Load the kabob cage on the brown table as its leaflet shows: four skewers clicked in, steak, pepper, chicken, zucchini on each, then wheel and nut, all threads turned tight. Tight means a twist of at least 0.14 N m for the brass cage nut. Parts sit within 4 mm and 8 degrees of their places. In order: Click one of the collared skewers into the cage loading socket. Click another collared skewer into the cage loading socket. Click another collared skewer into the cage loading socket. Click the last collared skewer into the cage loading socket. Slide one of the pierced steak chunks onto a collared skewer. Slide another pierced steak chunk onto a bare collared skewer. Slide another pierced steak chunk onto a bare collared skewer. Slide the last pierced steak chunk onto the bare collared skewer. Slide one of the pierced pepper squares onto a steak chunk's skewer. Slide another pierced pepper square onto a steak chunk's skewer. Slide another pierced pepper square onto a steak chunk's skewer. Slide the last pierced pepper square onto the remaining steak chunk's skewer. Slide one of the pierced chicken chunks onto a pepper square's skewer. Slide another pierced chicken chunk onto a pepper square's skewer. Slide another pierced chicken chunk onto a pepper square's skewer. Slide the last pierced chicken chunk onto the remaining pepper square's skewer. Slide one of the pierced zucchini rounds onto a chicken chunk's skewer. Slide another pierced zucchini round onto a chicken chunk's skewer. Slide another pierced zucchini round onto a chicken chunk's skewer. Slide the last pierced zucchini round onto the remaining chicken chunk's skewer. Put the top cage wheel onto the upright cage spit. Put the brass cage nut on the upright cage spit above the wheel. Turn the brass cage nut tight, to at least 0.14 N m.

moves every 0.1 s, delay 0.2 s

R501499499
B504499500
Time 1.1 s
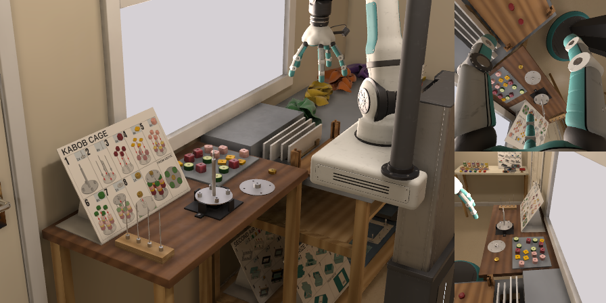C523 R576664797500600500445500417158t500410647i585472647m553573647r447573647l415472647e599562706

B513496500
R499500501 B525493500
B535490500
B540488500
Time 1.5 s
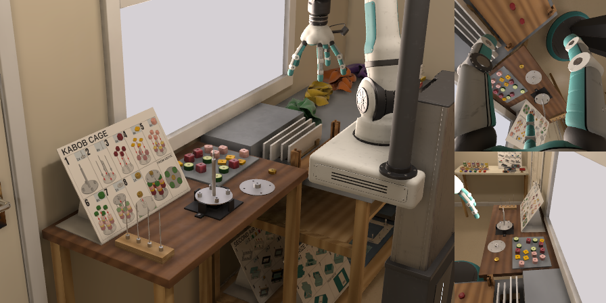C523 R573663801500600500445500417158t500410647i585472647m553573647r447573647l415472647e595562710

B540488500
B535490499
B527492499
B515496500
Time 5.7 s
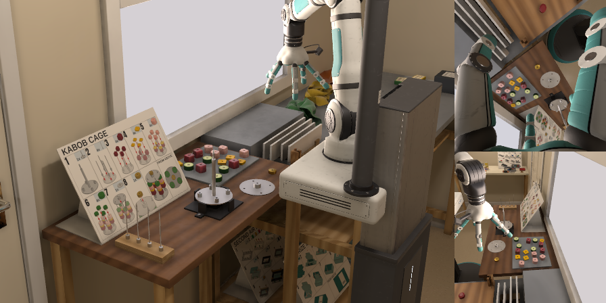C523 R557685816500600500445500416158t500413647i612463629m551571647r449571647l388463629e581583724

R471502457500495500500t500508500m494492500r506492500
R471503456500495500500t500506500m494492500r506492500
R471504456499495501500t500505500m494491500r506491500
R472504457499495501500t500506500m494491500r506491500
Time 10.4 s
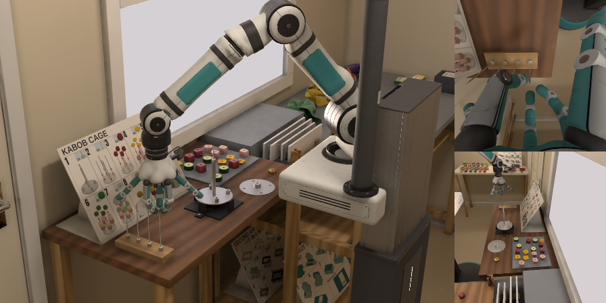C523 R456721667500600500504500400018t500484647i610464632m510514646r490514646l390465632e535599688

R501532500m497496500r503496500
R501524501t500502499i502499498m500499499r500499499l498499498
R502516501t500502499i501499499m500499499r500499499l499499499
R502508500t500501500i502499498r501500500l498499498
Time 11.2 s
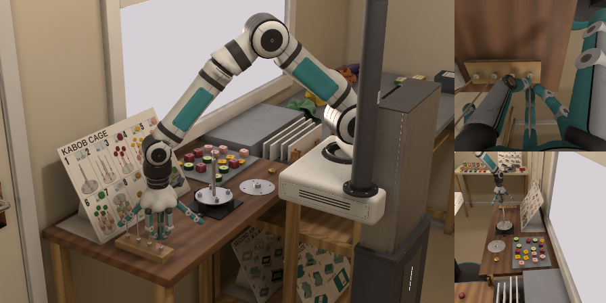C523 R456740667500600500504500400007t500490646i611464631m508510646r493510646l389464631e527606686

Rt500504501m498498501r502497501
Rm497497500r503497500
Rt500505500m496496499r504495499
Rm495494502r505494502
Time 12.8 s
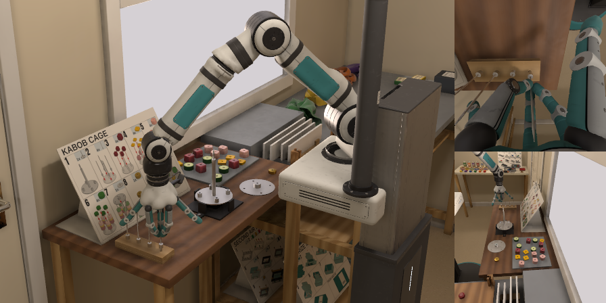C523 R456734668500600500504500400001t500494646i606466636m506508647r494508647l395466636e531602687

R510455523500499500500
R514460532
R517467539
R518474544500499499500
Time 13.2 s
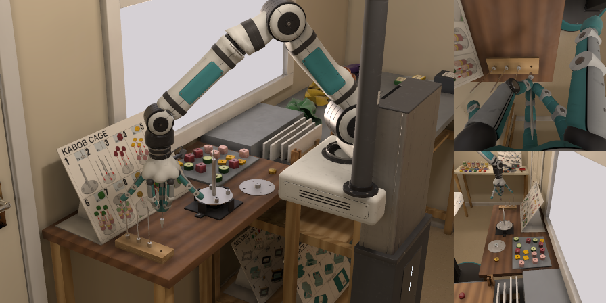C523 R459716675500600500505500400001t500494646i605466636m506508647r494508647l395466636e543593693

R520480547
R521484548500499500500
R521488550500498500500
R521492550
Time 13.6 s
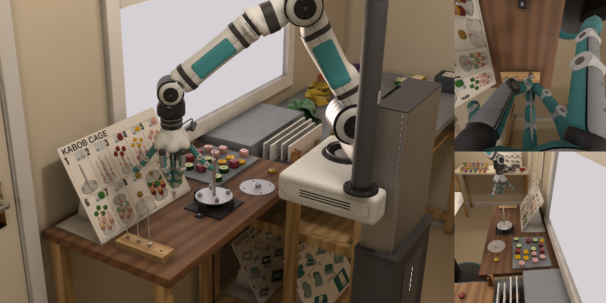C523 R467705694500600500506500400001t500494646i605466636m506508647r494508647l395466636e554587700

R521495550
R521497551501499500500
R522500551
R522502550501499500500
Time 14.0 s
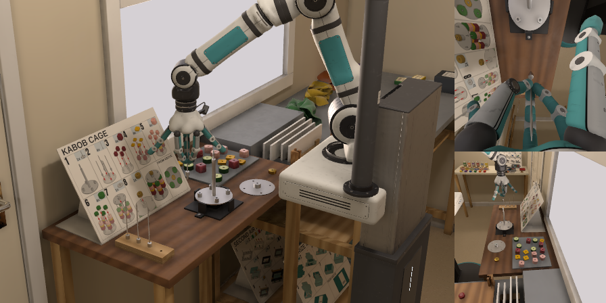C523 R475702717500600499508499400001t500494646i605466636m506508647r494508647l395466636e561584706

R521504550501498500500
R520507550
R520514547501499499500
R518521541
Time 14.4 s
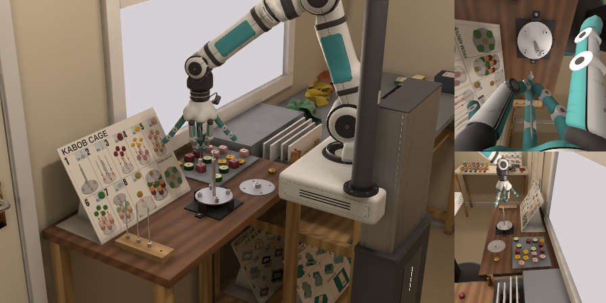C523 R484704739499600499510499401001t500494646i605466636m506508647r494508647l395466636e564584711

R511533525
R505541508
R501537500
R500526499
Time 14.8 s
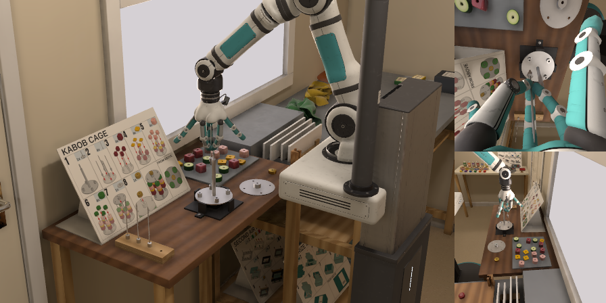C523 R490716753501600499511499401001t500494646i605465636m506508647r494507647l395466636e557588718

R502513499
R502503500
hold
hold
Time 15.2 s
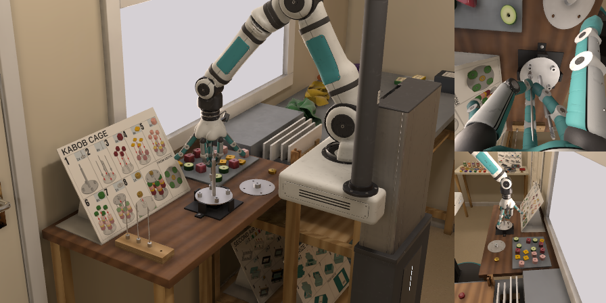C523 R490726753501600500511500401001t500494646i605466636m506508647r494507647l395466636e552590720

R500504501
R500508501
R500509501
R501508501
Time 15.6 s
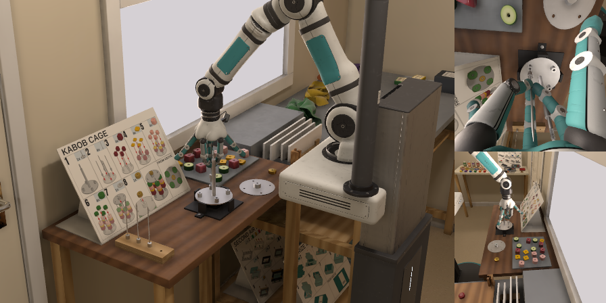C523 R489727753501600500511500401001t500494646i605466636m506508647r494507647l395466636e551591721

R502507500
R502507500
R501504500
hold
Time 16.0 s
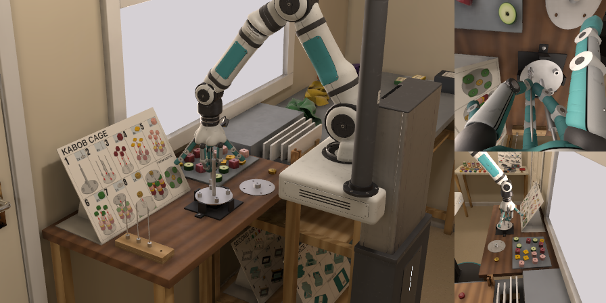C523 R489731753501600500511500401001t500494646i605465636m506508647r494507647l395466636e549592722

hold
hold
Rt500501500i502499498m499499499r500499500l498499498
R502498501t500499500i501500500m500499500r500499500l499500500
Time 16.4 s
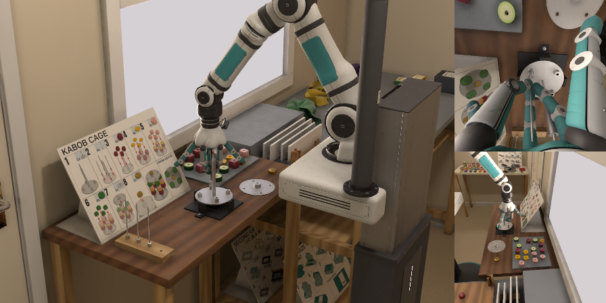C523 R489732753500600500511500401001t500494646i605466636m506508647r494507647l395466636e548592722

R502497501m500501500r500501500
R501497500499500500500i501500499m501501500l499500499
R501498500496502501500t500499500r499502500
R501498501493505501500t500498500m501502500
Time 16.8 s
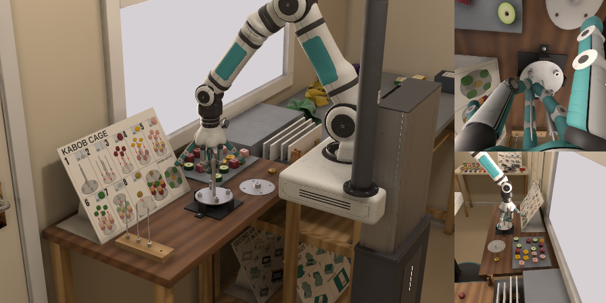C523 R489731753501600500511500401003t500493647i605466636m507508647r494508647l395466636e549592722

R502496503489508501500t500494500i501499499m503504500r497504500l499499499
R502495503487510501500t500494500i504499497m502503500l496499497
R503496502486511501500i505498495r499502500l495498495
R502498501486511501500i505499496m500501500l495499496
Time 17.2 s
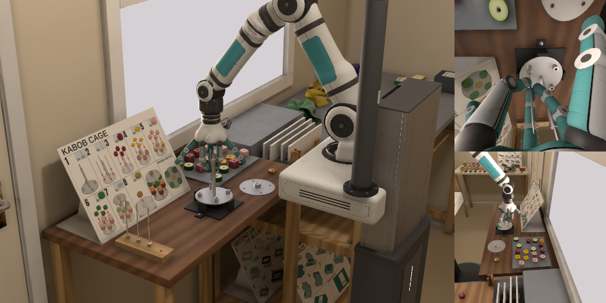C523 R489730754498599485500485401011t500488647i607465634m509511647r492511647l393465634e549593726

R502501502488512502500i503499497l497499497
R502503502489513503500
R503505501489514504500i503499497l497499497
R503508501490514504500i503499497l497499497
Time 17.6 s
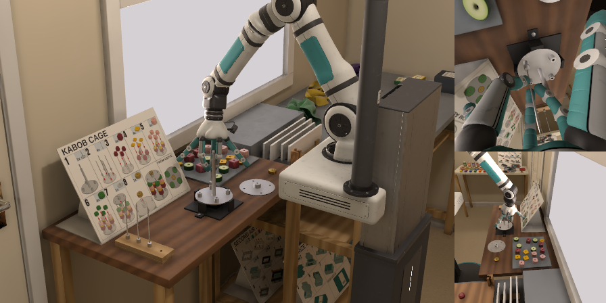C523 R489730754491594467482466407013t500486647i610464632m509512647r492512647l390464632e549595732

R503509502490513504500
R502508502490513504500
R503508501490512503500
R503507500490511502500
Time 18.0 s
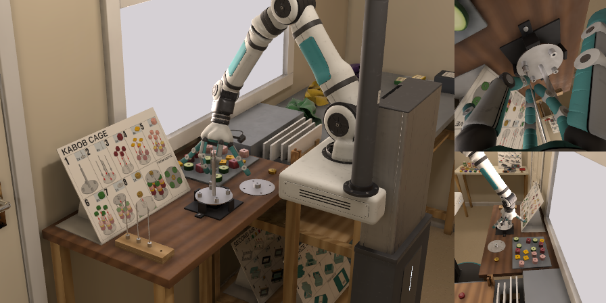C523 R490734754478587456467451419013t500486647i611464631m509512647r492512647l389464631e549598738

R502505500492508502500
R501503501495505501500
hold
hold
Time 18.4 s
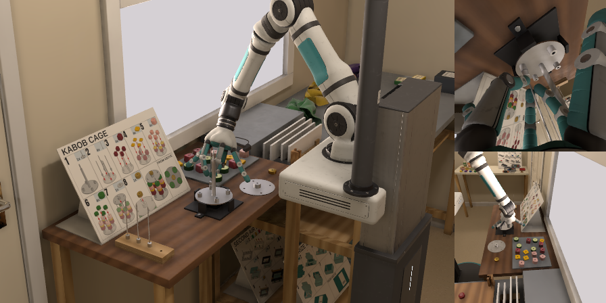C523 R490736754470581450458442430013t500486647i611464631m509512647r492512647l389464631e548602743

hold
R501503499t500504500m497496500r503496500
R501507499t500505500m496495500r503495500
R501508500t500505500m496495499r504495499
R502508500t500505500m495494501r505494501
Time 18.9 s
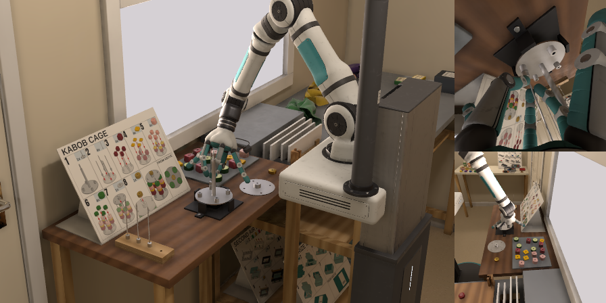C523 R490738754470581450458441431010t500488647i611464631m508511648r493510647l389464631e547603744

R501508499t500498501
R501509499t500498501i500500499m495494495r505494495l499500499
R501511498t500497501i497501503m493491491r507492491l503501503
R501512498t500495503i494502505m493491491r507492491l506502505
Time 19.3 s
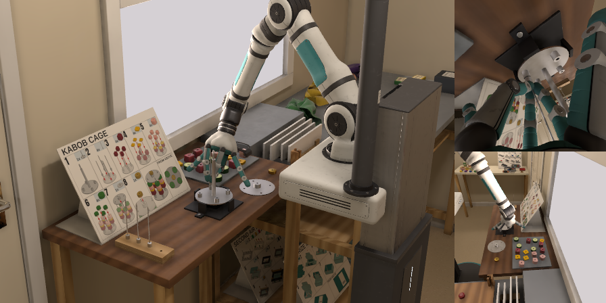C523 R490740754470581450458441431000t500498643i611464631m506508651r494508651l389464631e546604746

R501510498500500500500t500496503i494502505m495492494r505493494l507502506
Ri494502504l506502505
Ri495502504l504501503
Rt500493504m496491495r504492495l501500501
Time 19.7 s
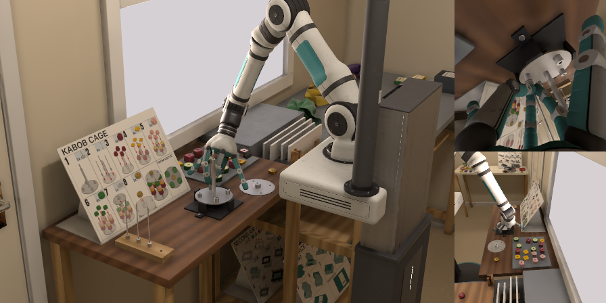C523 R490742755469581449459441431002t500502640i604466637m506511649r494511648l397466637e546605747

Rt500495503i498501501m497493496r503494496
R500503497t500498501i499500500m499498499r501498499l499500499
R500499497t500500501i502499499m500500501r500500501
R501495497t500499500m500501500r500501500
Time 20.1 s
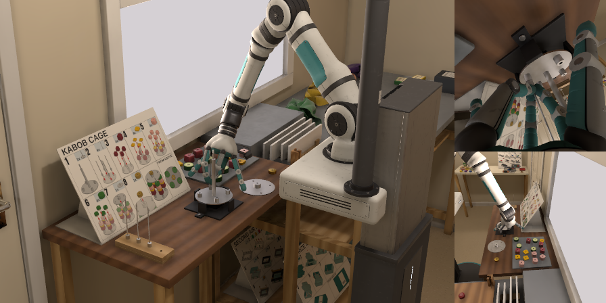C523 R490742755469581449459441431003t500502639i600468640m506511649r494511648l399467639e546605747

R501492498t500499500m500501500r499501500
R501490498t500499499m501501499
R501489499t500498500m502503500r498503500
R501489500t500490502i503499497m504505499r497504499l495498496
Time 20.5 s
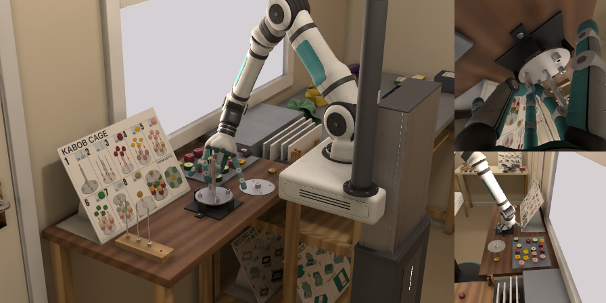C523 R490740754470581449458441431003t500500640i602467638m506512649r493512649l402468641e547603745

R501488500t500482505i507498494m505504499r496504499l490497492
R501480500t500483505i508497493m503502499r497502499l491497493
R501469500t500492504i507498494
R502461499i505498496m500500499l489496491
